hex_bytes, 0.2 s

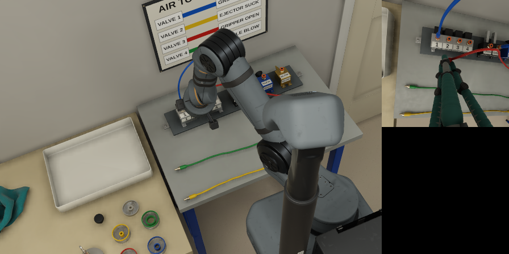R -145 1269 967, -17 88 44, 32 -38 87, 15. Base. Camera 1403, -10 81 57, 99 13 0

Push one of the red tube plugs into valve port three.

7DA8A58216C882E69CF40800800800
